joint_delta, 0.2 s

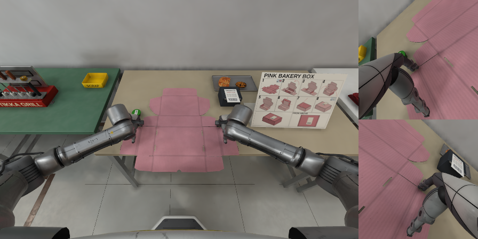R joints 28 43 -54 104 26 -71 60, 586 -230 28, -21 0 -98, 98 -1 -21, 104, tips 9 -10 133, 25 113 135, 7 115 135, -11 44 71. L joints 28 43 -54 103 26 -71 59, 589 227 28, -21 0 -98, -98 1 21, 104, tips 9 10 133, 25 -113 135, 7 -115 135, -11 -44 72. Torso joints 818. Base. Head 0 52. Camera 130 0 730, 61 0 -79, 0 -100 0

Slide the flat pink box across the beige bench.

R478510500534494488509500t500500500i501500500m501497501r500499500 L478509500535492481515500t500500500i501500500m500504501r500501500 B500500500
